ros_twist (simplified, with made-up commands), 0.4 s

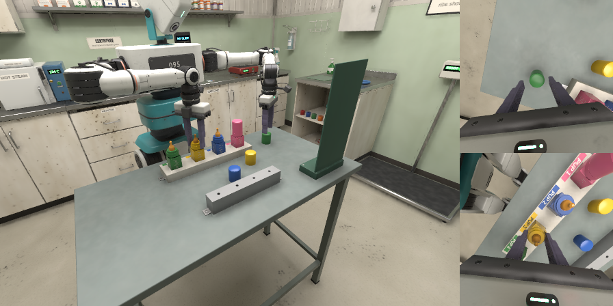R 331 -49 104, 0 0 -100, 92 40 0, 46. L 386 319 78, 0 0 -100, 37 -93 0, 66. Base. Camera 1004 -437 485, -67 56 -49, 65 76 -3

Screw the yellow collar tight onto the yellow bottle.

right_twist: {linear: {x: 0.000, y: 0.000, z: 0.000}, angular: {x: 0.00, y: 0.00, z: -0.11}}
right_gripper: {position: 0.058}
left_twist: {linear: {x: 0.000, y: 0.000, z: 0.000}, angular: {x: 0.00, y: 0.00, z: 0.00}}
left_gripper: {position: 0.066}
cmd_vel: {linear: {x: 0.000, y: 0.000}, angular: {z: 0.000}}
